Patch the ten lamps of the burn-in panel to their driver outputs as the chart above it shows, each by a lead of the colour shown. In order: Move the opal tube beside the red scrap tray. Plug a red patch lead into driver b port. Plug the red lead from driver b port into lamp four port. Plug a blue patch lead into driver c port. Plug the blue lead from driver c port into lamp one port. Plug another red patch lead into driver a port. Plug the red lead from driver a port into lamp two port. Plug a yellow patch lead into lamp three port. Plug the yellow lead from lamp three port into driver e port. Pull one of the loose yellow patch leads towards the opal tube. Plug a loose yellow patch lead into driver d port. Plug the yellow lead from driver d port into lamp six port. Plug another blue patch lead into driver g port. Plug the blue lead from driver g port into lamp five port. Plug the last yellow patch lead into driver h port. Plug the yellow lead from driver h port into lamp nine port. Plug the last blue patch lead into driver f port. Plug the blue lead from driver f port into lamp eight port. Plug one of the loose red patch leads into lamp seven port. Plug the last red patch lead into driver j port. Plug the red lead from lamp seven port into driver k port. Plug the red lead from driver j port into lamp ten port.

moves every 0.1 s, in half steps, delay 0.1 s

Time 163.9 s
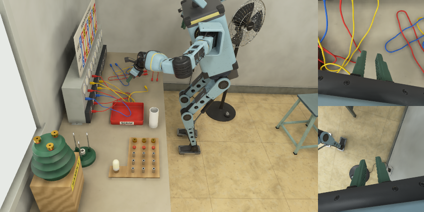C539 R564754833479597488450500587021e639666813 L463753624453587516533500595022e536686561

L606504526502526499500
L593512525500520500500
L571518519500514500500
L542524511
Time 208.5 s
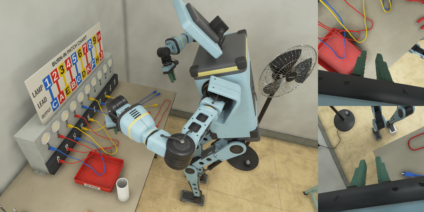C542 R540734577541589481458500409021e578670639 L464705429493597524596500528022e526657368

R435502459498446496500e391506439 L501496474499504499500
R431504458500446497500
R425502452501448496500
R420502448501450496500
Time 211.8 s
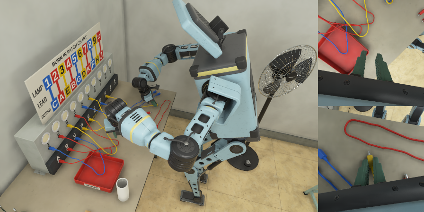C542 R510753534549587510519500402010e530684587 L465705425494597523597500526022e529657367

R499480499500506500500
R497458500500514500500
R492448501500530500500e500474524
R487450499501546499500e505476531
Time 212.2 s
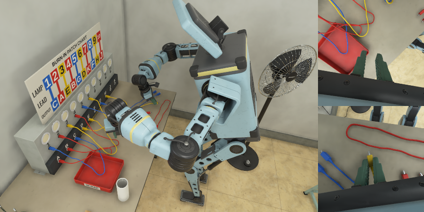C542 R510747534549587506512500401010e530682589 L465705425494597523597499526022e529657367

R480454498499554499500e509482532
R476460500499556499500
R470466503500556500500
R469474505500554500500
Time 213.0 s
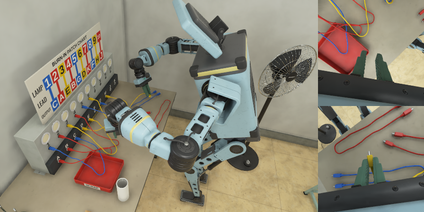C542 R498733535538587468434501425010e535676602 L465705425494597523597499526022e529657367

R462486507497556500500
R462488507499554499500
R464490508500554500500
R462490509500556500500
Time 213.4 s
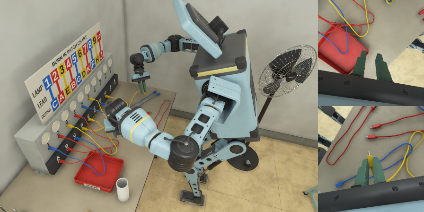C542 R489730536521586454409501459010e538675607 L465705425494597523597499526022e529657367

R462490509500556500500e516490522
R462490509500556500500e514484520
R464488511499556501500e513486519
R463488512499554501500e511488518
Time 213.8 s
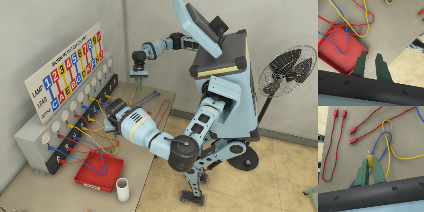C542 R481728538500587450400501501010e541673612 L465705425494597523597499526022e529657367

R464488514500554500500e508486512
R464490514500556500500e503484508
R461488514500556500500
R464490514500556500500
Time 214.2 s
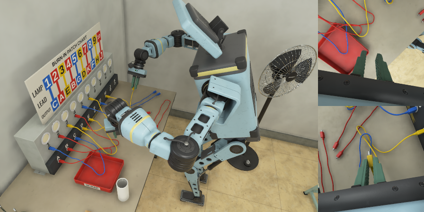C542 R473725541479586454409500542010e543670615 L465705425494597523597499526022e529657367

R463486515500556500500
R464490516500556500500
R464490516500556500500
R463488515500556500500e485482484
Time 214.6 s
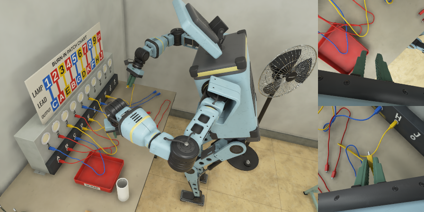C542 R465723544462587467435500576010e542667615 L465705425494597523597500526022e529657367

R463490518500556500500e482482478
R462492519500556500500e480488474
R460492521500556500500e477492469
R460494521500556500500e475494465
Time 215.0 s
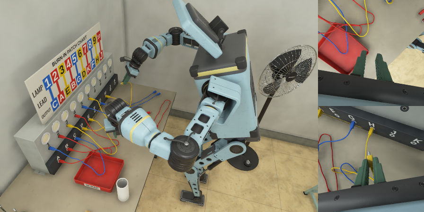C542 R456721548452587486472500596010e538664610 L465705425494597523597500526022e529657367

R457494521500556500500e472496459
R455496521500554500500e470498452
R459498520501548501500e473500452
R463500518501538501500e479500455
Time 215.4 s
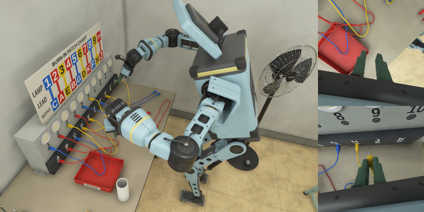C542 R446720553450587507513500599010e532663601 L465705425494597523597500526022e529658367

R468506515500524500500e484504464
R472506510499510501500
R485506505
R493500502
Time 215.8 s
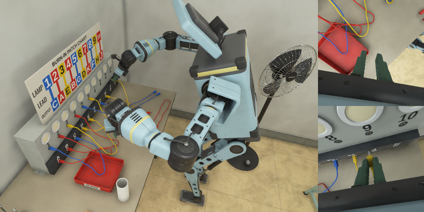C542 R440721556452586514528500596010e529664593 L465705425494597523597499526022e529657367

hold
hold
R491500510501500499500
R480502520500500497500
R476502519500498497500
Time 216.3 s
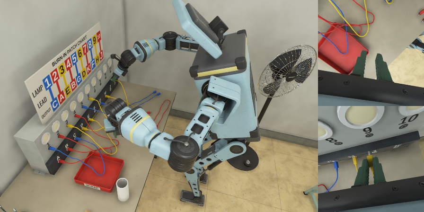C542 R438721557452586515528499596010e528664592 L465705425494597523597500526022e529657367

R475502516
R478500510
R482500505500500500500
R485498505
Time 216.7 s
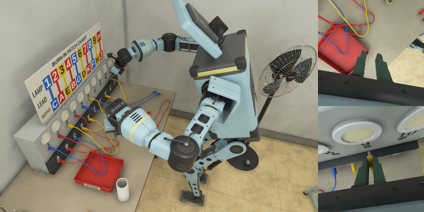C542 R433722560453587514527499596010e527665588 L465705425494597523597500526022e529657367

R486498504
R485500505
R485500505
R483500507
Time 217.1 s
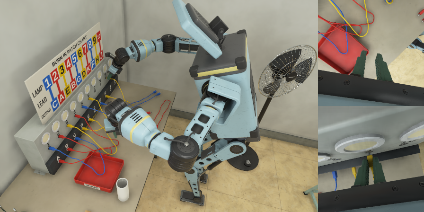C542 R430721561453587514527499596010e526666584 L465705425494597523597500526022e529657367

R482500508
hold
R490500505
hold
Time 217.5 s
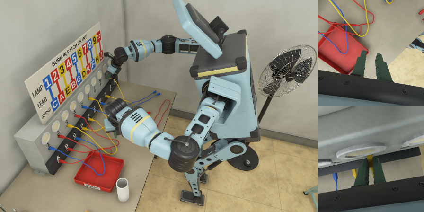C542 R429721561454588514527499596010e525666582 L465705425494597523597500526022e529657367

hold
R497500503
R501500501
R504500501
hold
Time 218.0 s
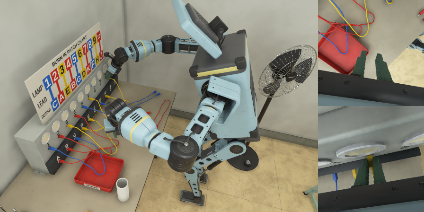C542 R429721561453587514527499596010e525666583 L465705425494597523597499526022e529657367

hold
R500498500500500500500
hold
hold
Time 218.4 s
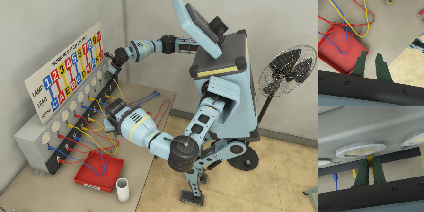C542 R429721561453587514527499596010e525666584 L465705425494597523597499526022e529657367

hold
R503498500500500500514 L507506525500502500500
R506496500500500500511 L516512554501506501500
R524482494 L525518583504512501500
R542468492 L531522604504518501500
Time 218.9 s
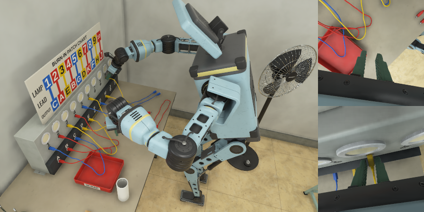C542 R429721561453587514527500596023e526666584 L466706431494597524597500524022e527657368

R565456496500494497500 L532524611504520501500
R583452506500488494500 L532526609506520500500e448496537
R594462532498482493500e554472599 L532524609507522501500
R599480558497476492500e572480606 L532522611507524501500
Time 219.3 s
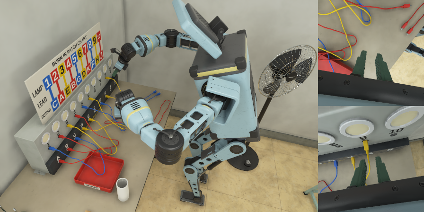C542 R442712561453587512523499597021e531661599 L473712454498596528600500510022e516657375

R595486573497472492500e583490605 L534524615508524499500e442512563
R596500579498470490500e590500595 L537530615507526498500e438522570
R593496579501468490500 L534526613508528499500e442516577
R593492579501466490500 L534524613508528499500e446514586
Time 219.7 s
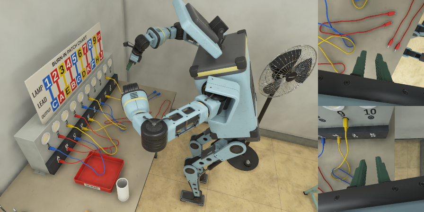C542 R461709573456590503506500600021e548658622 L479716476503595532600499493022e503659389

R594494581499464489500 L534524613507526498500e450518592
R594496581499464489500 L535524614508526497500e458520593
R593496579502464489500 L535524614510528498500e465522597
R594496581504466490500 L537526612510528498500e471524605
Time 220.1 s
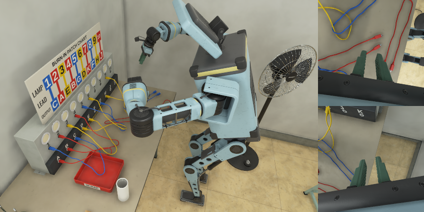C542 R484707593464593492477500597021e570658636 L487722505512592537595499470022e492662409

R594492581502466491500 L534524613507526498500
R596494582502466491500 L534526613505526497500
R596496582505468491500 L535524614507524498500
R594496583505472491500 L535524614508522497500e506528612
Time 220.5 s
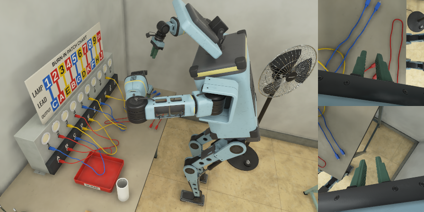C542 R504706611473595486453500588021e592658643 L494728530522590538587499450022e486668434

R585494575504476493500 L535526611505522497500e516526615
R572494564501482496500 L534528610505520497500e526530616
R554496548503488497500 L530530599505516497500
R537498533503492497500 L524534582504512498500
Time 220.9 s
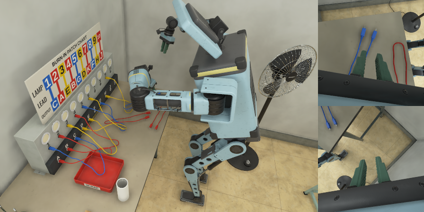C542 R521705626480597484438500579021e610658644 L501733552530588537578499438022e490675459

R518498516 L513532554503506500500
R505500507 L506532527501502501500
L499522507
hold
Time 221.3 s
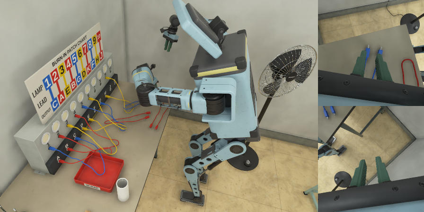C542 R528704632482597484434500576021e614659644 L506741568534587536573500432022e496681473

hold
hold
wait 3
L497500500
hold
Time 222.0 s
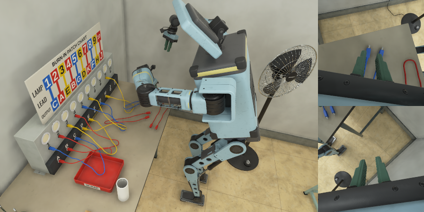C542 R528704632482597484435500576021e614659644 L506742568534587537573500432022e496682473

hold
L502516507
L504532514
L504538511500498500500
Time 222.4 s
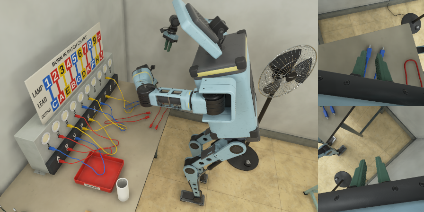C542 R528704632482597484435500576021e614659644 L505742568534587537573500432022e497682474

L502534507
L500526503e507508507
L500516500e503502505
L500508500
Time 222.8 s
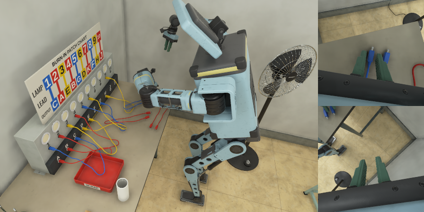C542 R528704632482597484435500576021e614659644 L506751570534587537574500432022e499686476

hold
hold
L500500500500500500478
hold
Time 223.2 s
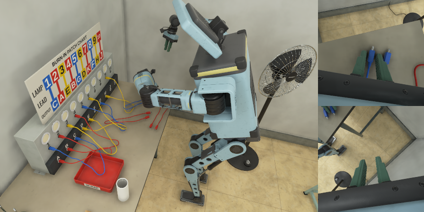C542 R528704632482597484435500576021e614659644 L506752570534587537574500432022e499686477

hold
hold
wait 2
L499476499500496500500
L493450493500490500500
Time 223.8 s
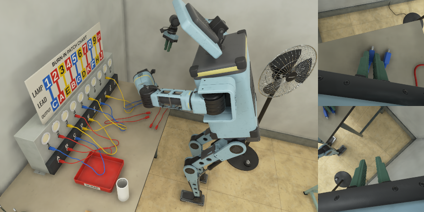C542 R528704632482597484435500576021e614659644 L506752570534587537574500432011e499686477

L476432476500478500500
L459432456499466499500e458450433
L445448441499458499500e460452419
L440470431499454499500
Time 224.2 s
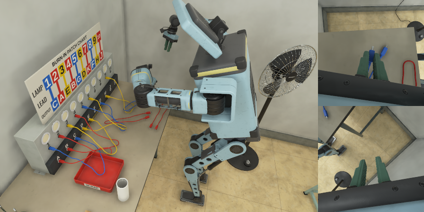C542 R528704632482597484435500576021e614659644 L499737564525587543586500449011e493678467

L439482430500450500500
L438488432500450500500
L439490433500450500500
L442492433499450499500e493474432
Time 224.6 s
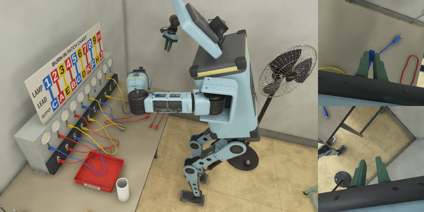C542 R528704632482597484435500576021e614659644 L488733550510587549598500480011e487672448

L443490434499450499500
L442490436499448501500
L441492434499448501500
L442492433499448499500
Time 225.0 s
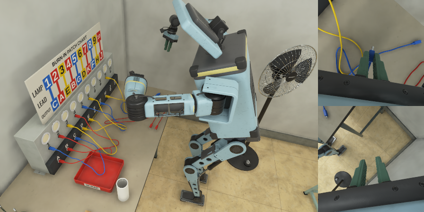C542 R528704632482597484435500576021e614659644 L474731533488587548597500523011e486667434

L443492431499448499500
L443490431499448501500e506488457
L442490433499450501500e506488463
L440494431500450500500e508494464
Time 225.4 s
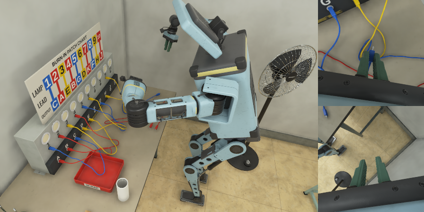C542 R528704632482597484435500576021e614659644 L463729520473587541584500555011e488666423

L432502435500450500500e506500476
L426512442499450501500
R500500500 L418528460499452501500
L415542478500456500500
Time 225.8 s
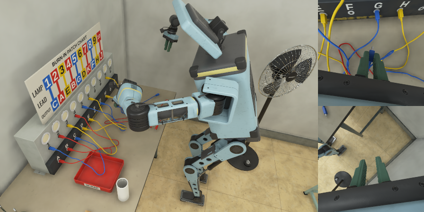C542 R528704632482597484435500576021e614659644 L448730505460587528557500582011e489666417

L425548498500462500500
L438546510499470501500e494524558
L457536513499482501500e495516551
L472524510
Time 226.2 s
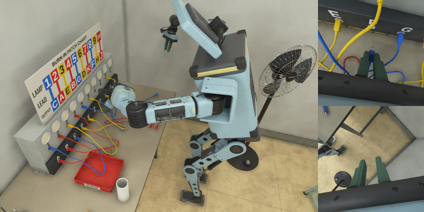C542 R528704632482597484435500576021e614659644 L432739503454587515531500595011e488672427

L488514505
L496504502
hold
L500500503500500500500
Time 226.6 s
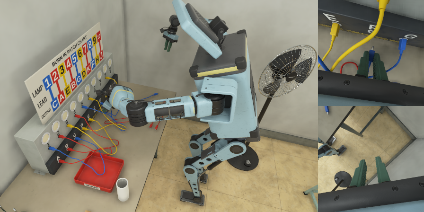C542 R528704632482597484435500576021e614659644 L428743504453587514528500596011e487673431

hold
hold
hold
hold
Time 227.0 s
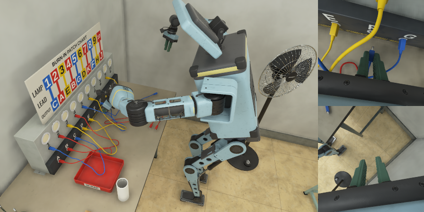C542 R528704632482597484435500576021e614659644 L428743504453587514528500596011e487673432

hold
hold
hold
L490500496500498500500
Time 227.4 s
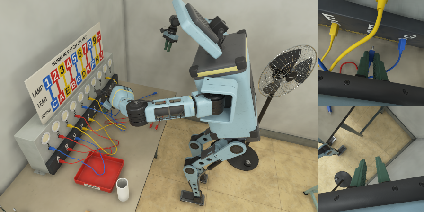C542 R528704632482597484435500576021e614659644 L428743504453587514528500596011e487673432

L480498493
L476498494500498500500
L476498500
L480500504
